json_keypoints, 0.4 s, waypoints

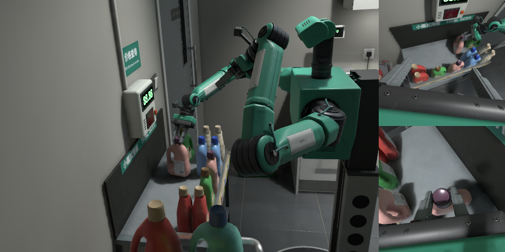R 667 -98 1027, 25 62 -74, 92 -39 -1, 33. L 390 230 1407, 66 -34 -67, -47 -89 -1, 110. Base. Camera 308 1362 1716, 18 -91 -38, -98 -17 -7
{"right": {"points": [636.1, -171.6, 1116.4, 642.1, -87.3, 1027.2, 691.2, -107.9, 1026.9]}, "left": {"points": [311.0, 270.6, 1487.9, 359.7, 172.2, 1406.9, 420.1, 287.3, 1407.7]}, "base": [0.0, 0.0, 0.000]}

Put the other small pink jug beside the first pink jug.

{"right": {"points": [578.5, -114.6, 1117.4, 622.1, -44.9, 1027.5, 650.7, -76.7, 1026.8]}, "left": {"points": [311.1, 271.1, 1487.8, 359.7, 172.7, 1406.7, 420.2, 287.8, 1407.6]}, "base": [0.1, -0.1, 0.000]}
